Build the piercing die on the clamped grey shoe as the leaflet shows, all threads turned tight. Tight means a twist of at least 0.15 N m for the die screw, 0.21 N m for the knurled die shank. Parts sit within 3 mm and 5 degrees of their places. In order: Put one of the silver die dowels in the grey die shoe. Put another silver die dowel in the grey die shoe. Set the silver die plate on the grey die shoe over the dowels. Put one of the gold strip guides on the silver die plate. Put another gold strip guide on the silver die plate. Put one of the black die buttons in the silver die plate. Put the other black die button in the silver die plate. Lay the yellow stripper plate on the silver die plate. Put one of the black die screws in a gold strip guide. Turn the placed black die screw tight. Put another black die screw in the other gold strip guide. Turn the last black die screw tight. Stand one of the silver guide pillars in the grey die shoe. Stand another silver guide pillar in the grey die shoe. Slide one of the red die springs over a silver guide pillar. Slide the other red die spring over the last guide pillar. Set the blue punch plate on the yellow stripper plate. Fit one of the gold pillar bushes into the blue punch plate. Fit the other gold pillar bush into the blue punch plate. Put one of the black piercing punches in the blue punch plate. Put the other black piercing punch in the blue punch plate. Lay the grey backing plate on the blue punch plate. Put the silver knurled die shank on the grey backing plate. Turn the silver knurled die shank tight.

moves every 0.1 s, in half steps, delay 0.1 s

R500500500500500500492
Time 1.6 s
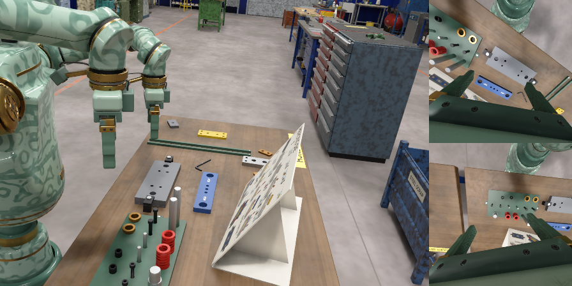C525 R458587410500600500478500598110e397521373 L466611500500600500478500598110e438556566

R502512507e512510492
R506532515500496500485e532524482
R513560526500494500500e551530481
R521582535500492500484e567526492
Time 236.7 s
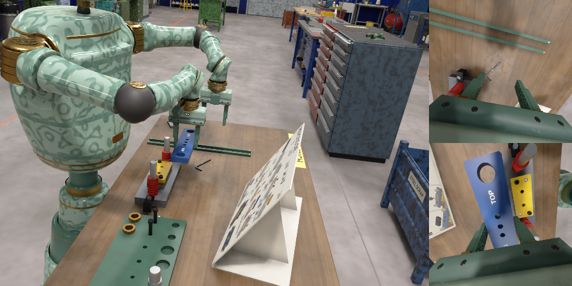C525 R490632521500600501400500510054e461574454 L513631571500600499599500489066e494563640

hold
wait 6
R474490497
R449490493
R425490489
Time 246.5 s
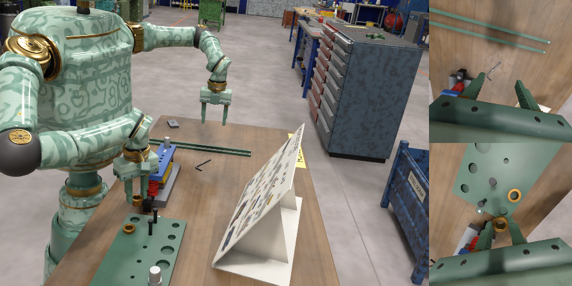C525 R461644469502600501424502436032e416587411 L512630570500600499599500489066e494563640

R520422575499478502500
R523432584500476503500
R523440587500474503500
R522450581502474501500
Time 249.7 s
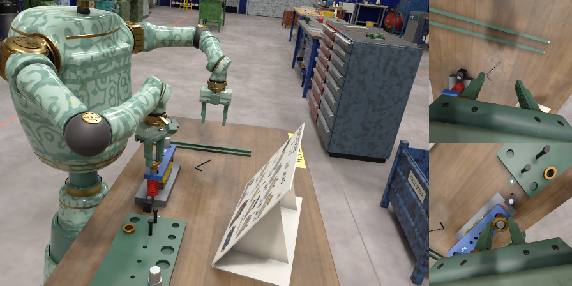C525 R468637496501600500441501419032e442586428 L512630571500600499599500489066e494563640

R500510500498514499500
R500510500500524500500
R502512501501532498500
R500510500500536497500
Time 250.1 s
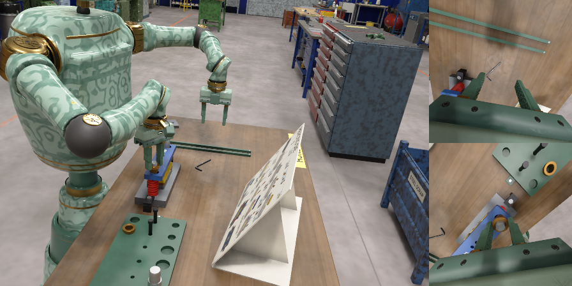C525 R468639496502600499433500426032e442586428 L512631571500600499599500489066e494563640

R500512500498536499500
R500518500500532500500
R500500500500494500500
hold
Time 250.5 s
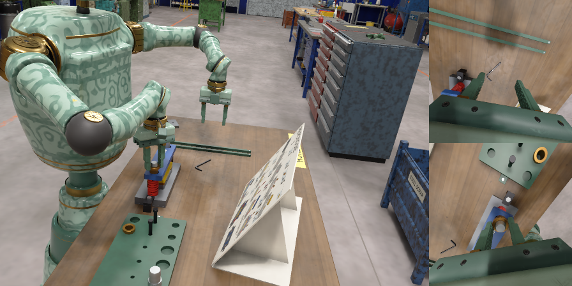C525 R468639496502600498417501444032e443584428 L512631571500600499599500489066e494563640

hold
R500498500
hold
hold
R503500500501516498500
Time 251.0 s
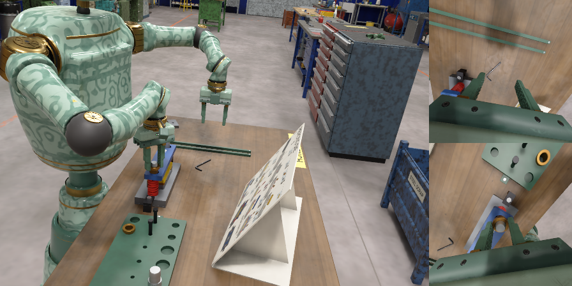C525 R468639496502600499422501438032e443585428 L512630571500600499599500489066e494563640

R506502499501532498500
R504502501500538497500
R502502501500538497500
R500502500501538498500
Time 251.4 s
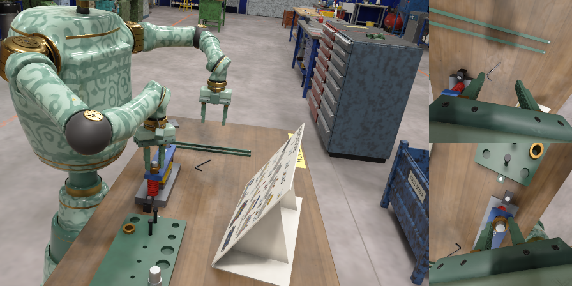C525 R468639496502600498410501456032e443583428 L512630571500600499599500489066e494563640

R499502502501536498500e498502499
R498502499500522500500
R498502499500506500500
R500504497500486500500
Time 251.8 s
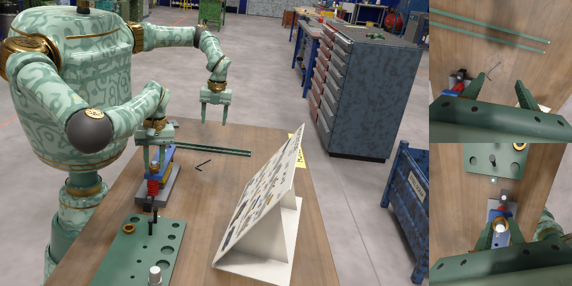C525 R468639496502600498403502474032e443583428 L512631571500600499599500489066e494563640

R501504496500470500500
R504504495500464500500
R505504497499462502500
R504504498499462502500
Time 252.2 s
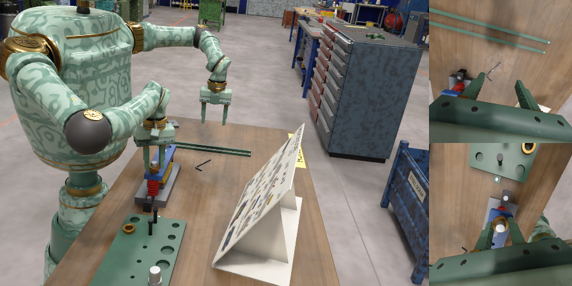C525 R468639496502600499411502455032e443584428 L512630571500600499599500489066e494563640

R503506500498464499500
R503506500498478499500
R501506498
hold
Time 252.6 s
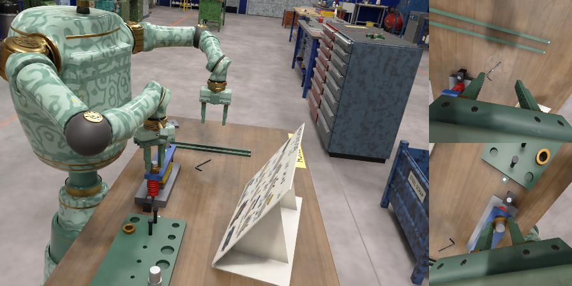C525 R468639496502600499421501438032e443585428 L512630571500600499599500489066e494563640

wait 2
R501508498
R501510498
R501516498
R501520498
R501524498
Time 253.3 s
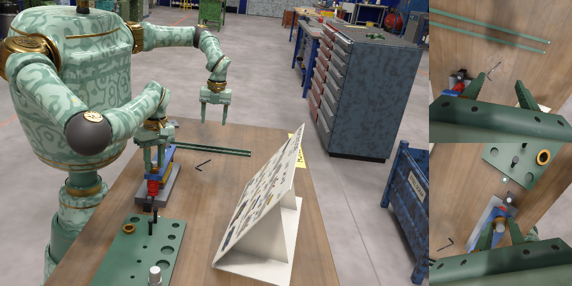C525 R468640496502600498422501438032e443585428 L512630571500600499599500489066e494563640

R501528498
R501528498
R501528498
R501528498
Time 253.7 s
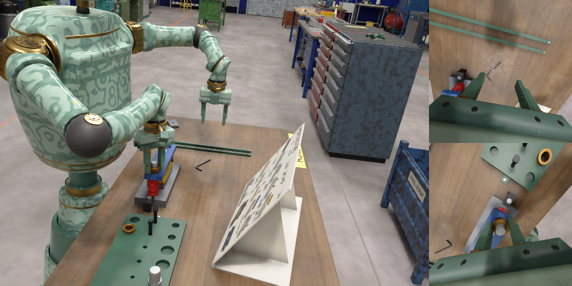C525 R468642495502600498422500438033e442587428 L512630571500600499599500489066e494563640

R501526498
R501500498
hold
hold
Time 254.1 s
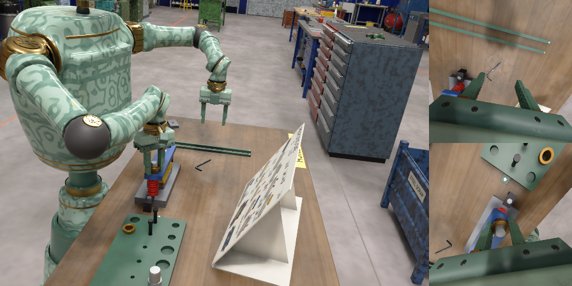C525 R468643495502600499422501438032e442587428 L513631571500600499599500489066e494563640

R500500500
hold
hold
R500500500500500500511
hold
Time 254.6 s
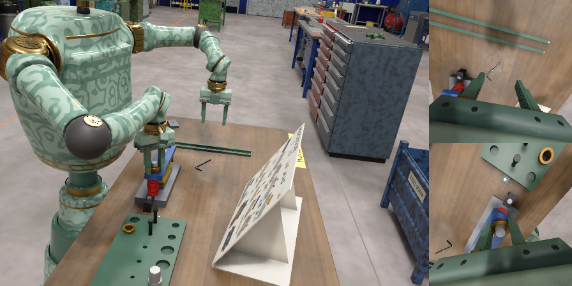C525 R468643495502600499421501438032e442587428 L512630571500600499599500489066e494563640

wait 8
R498502499
hold
hold
R500496500500500500531
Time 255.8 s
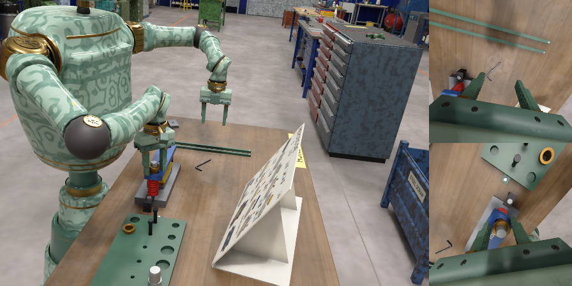C525 R468643495502600499421501438043e442587428 L512631571500600499599500489066e494563640

R499492502
R499490504500504500500
R498490506500510500500
R500494510500520500500
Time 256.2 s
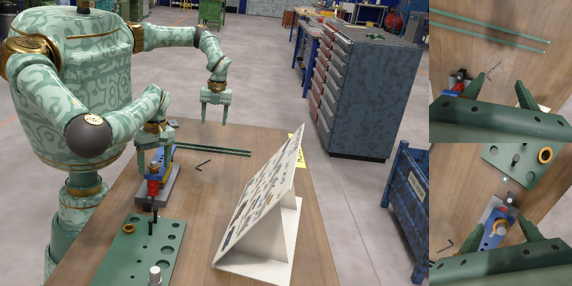C525 R468641496502600499420501440074e442586428 L512631571500600499599500489066e494563640

R502498517500530500500
R502500520502534501500
R501498521502536501500
R499498520500536500500
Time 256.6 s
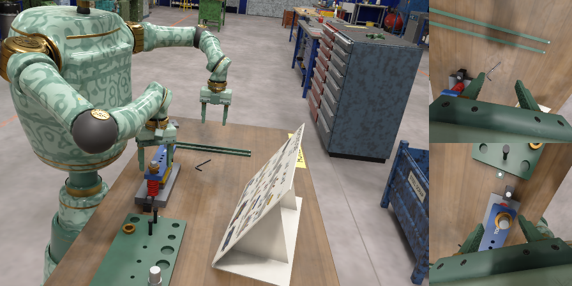C525 R468641500501600499408501462074e446583431 L513631571500600499599500489066e494563640

R501500518500536500500e513498516
R501500518502536501500e510502513
R499498520503536500500
R499498520501534498500
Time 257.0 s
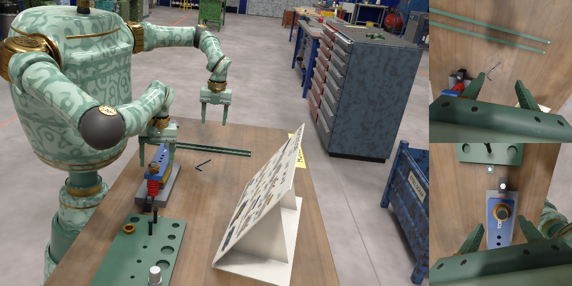C525 R469641503500600499401500485074e448583434 L512631571500600499599500489066e494563640

R501498521500532500500
R500500516500528500500
R500500510502520501500
R501500506502510501500
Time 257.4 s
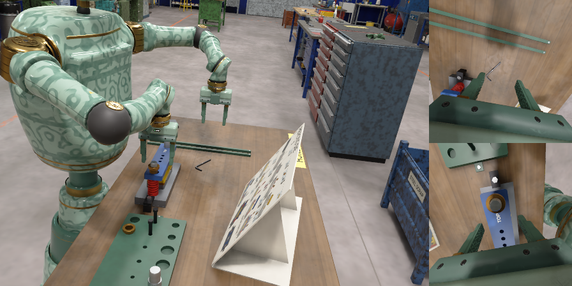C525 R469641507500600500400500508074e451581437 L513631571500600499599500489066e494563640

hold
hold
hold
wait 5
R497510500501500498494
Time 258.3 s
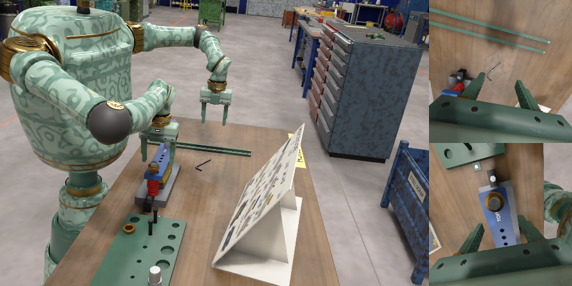C525 R469641508500600500400500510074e451581437 L512631571500600499599500489066e494563640

R496520499
R496526499
R498524499
R499514502
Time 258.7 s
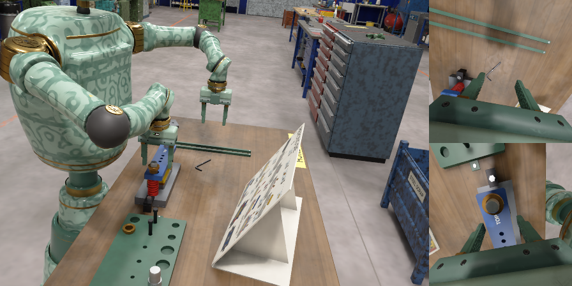C525 R468645508500600501400500510068e450585437 L512631571500600499599500489066e494563640

hold
hold
R500500500500502500460
R500500500500502500460
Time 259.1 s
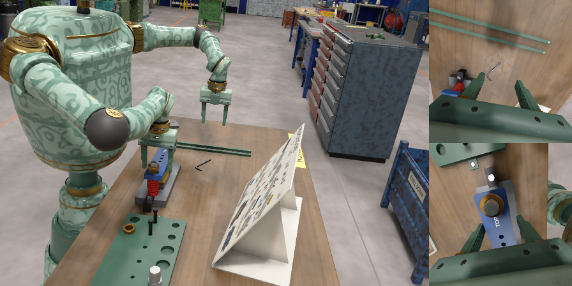C525 R468646508500600501400500510068e450585437 L512631571500600499599500489066e494563640

R497500500500500500460
R497500500500500500490
R497500500500500500490
R498500499500500500490
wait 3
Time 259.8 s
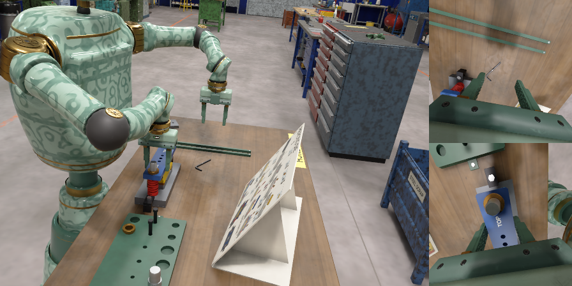C525 R469646508500600501401500510054e450585437 L512631571500600499599500489066e494563640

hold
hold
hold
R498500499500498500500
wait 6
R496500499500496500500
hold
R496500499500496500500
R497500500500496500514
hold
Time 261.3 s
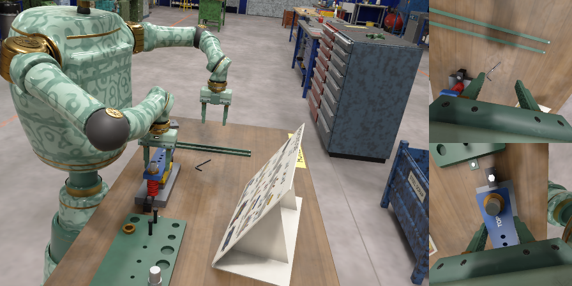C525 R468646508501600501400500509059e450585437 L513631571500600499599500489066e494563640

hold
R500498500
hold
hold
hold
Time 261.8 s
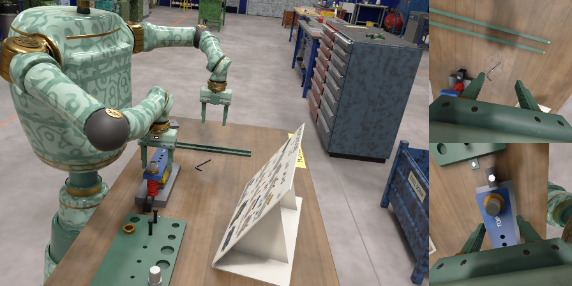C525 R468646508500600501400500508068e450585437 L512631571500600499599500489066e494563640

hold
R500480500
R498460499e505476497
R496448486
R494450472500502500497
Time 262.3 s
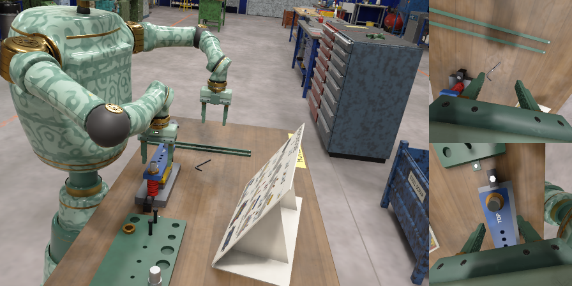C525 R468639506501600501400501508068e450581436 L513631571500600499599500489066e494563640

R492468455500516500500
R489492443499530502500
R487508433499542502500
R486518430500550500495
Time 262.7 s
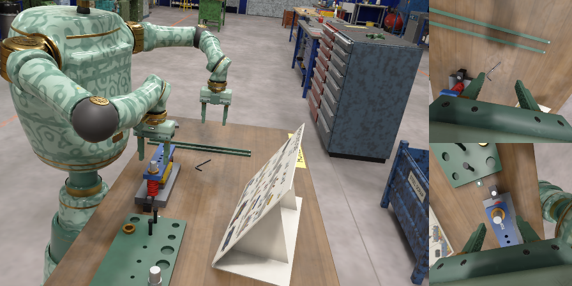C525 R466636495500600500404500527065e443576426 L513631571500600499599500489066e494563640

R485526419500554500500e431512443
R481532408499554502497e419514441
R480534403499554502500e414510445
R480534403500554500497
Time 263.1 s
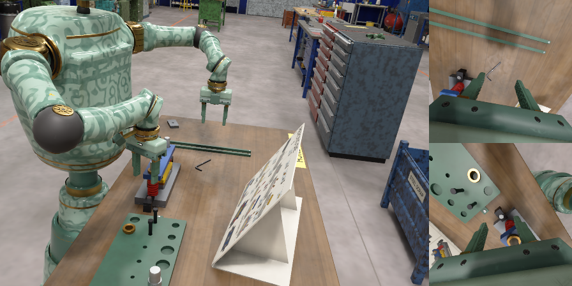C525 R463643476500600501422500563057e427578414 L512631571500600499599500489066e494563640

R482532410500554500500
R485530416497552500500
R486530428497546500500
R487534439500536500500
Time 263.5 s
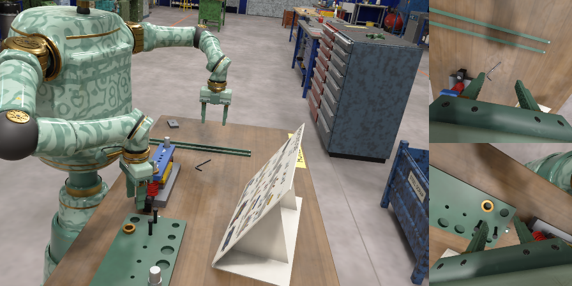C525 R460650458500600500451500587054e411579407 L512630571500600499599500489066e494563640

R491538457500520500500
R495540473
R499526489
R500508497498500499500
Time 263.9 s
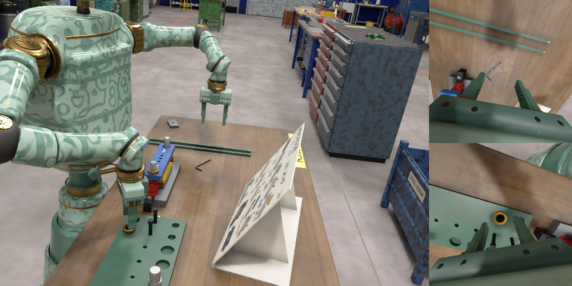C525 R459657452500600501459499591054e406581406 L512631571500600499599500489066e494563640

hold
hold
R499500502
hold
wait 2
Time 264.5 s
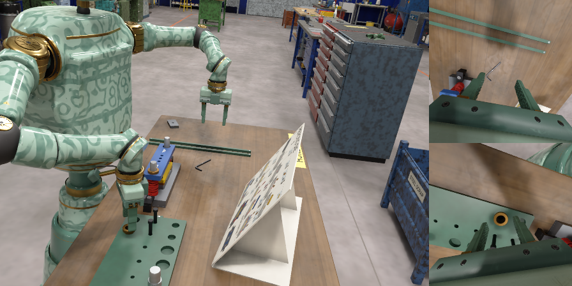C525 R458657452500600500459500591054e406581406 L512631571500600499599500489066e494563640

R499510502
R499522502501500498500
R497526500
R497522500
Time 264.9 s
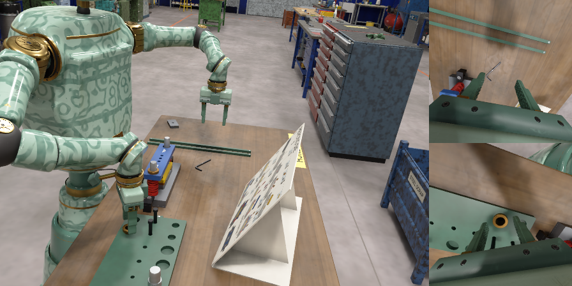C525 R458660452501600501459500591054e406583407 L512631571500600499599500489066e494563640

R499514502
hold
hold
R498498499500500500460
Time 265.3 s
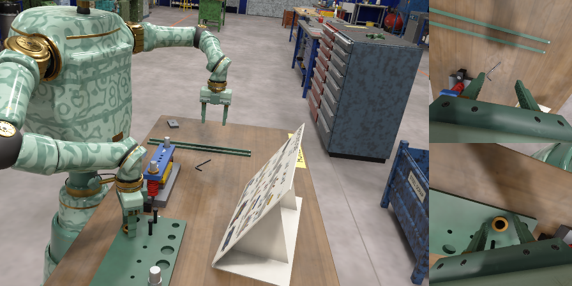C525 R458663452501600501459500591054e406584407 L512631571500600499599500489066e494563640

R498500499500500500460
R500500500500500500460
R500500500500500500490
R500500500500500500490
R500500500500500500490
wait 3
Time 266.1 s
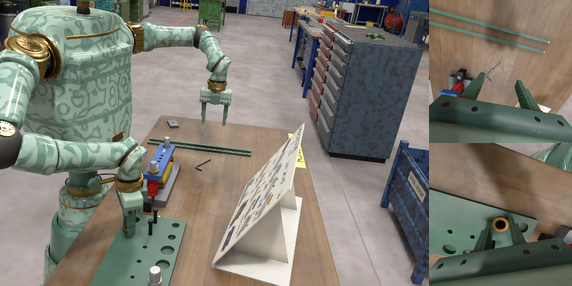C525 R458663452501600501459500591033e406584407 L512631571500600499599500489066e494563640

hold
R500478500
R499454502
R501426508
R504408518
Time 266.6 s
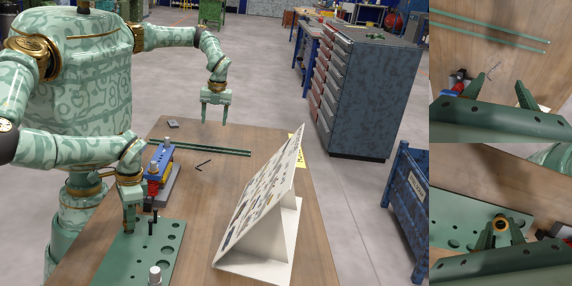C525 R458654453501600501459500591033e405580406 L512631570500600499599500489066e494563640

R505404535502498501500
R509408553
R513420574500500500500
R515434588
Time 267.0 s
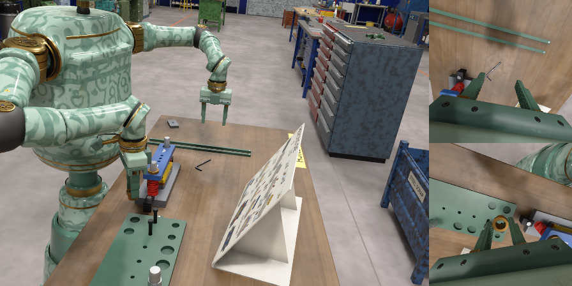C525 R460637461501600501459500591033e410574406 L512630570500600499599500489066e494563640

R514450598
R515462604
R518474606
R517480608
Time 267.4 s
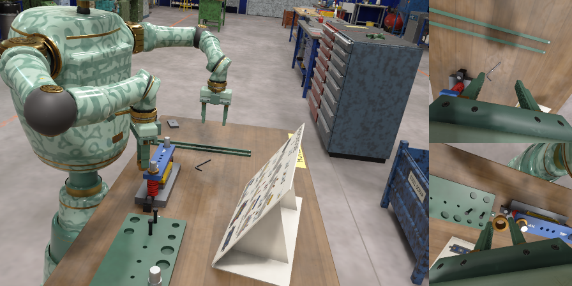C525 R463627484501600500459500591033e435566417 L512631571500600499599500489066e494563640

R516486609500500500500
R517488610
R517490610e574492594
R517490610e562498595
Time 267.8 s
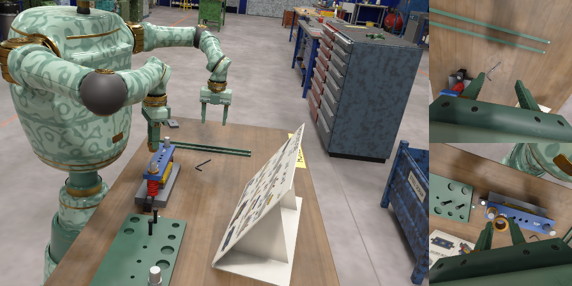C525 R466624505500600499459501591033e450562432 L513631571500600499599500489066e494563640

R517490610502500501500e554496599
R517490610e546494603
R517496608
R516502602
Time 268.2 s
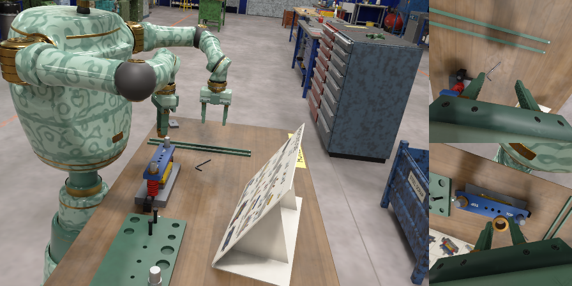C525 R470623531499600499459500591033e464561459 L512631571500600499599500489066e494563640

R512518576
R506530543
R504522518
R502508504
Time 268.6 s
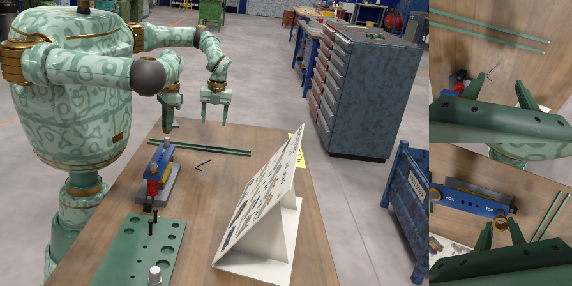C525 R472627542499600500459500591033e466564470 L512631571500600499599500489066e494563640

hold
hold
hold
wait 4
R498502499
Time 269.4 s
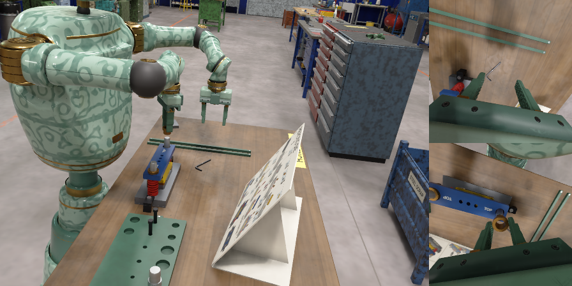C525 R472627542500600500459500591033e466564470 L512631571500600499599500489066e494563640

R500506497
R500510497
R500510497
R500510497
